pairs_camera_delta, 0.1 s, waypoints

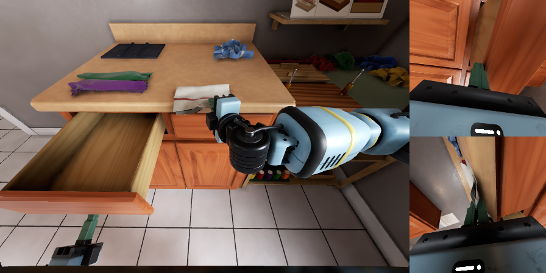R 24 -100 414, -27 -59 76, 0 79 62, 4. L -336 236 415, 0 -84 54, -1 -54 -84, 0. Base. Head 0 49. Camera 1157, 0 -66 -75

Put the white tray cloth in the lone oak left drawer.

R: position x=+0 y=+0 z=+1 rotation rx=+0.5 ry=-0.1 rz=+0.0 grip=+2 | L: position x=+0 y=+3 z=-13 rotation rx=+1.7 ry=+0.6 rz=+0.4 | head pan=+0.1 tilt=+0.0
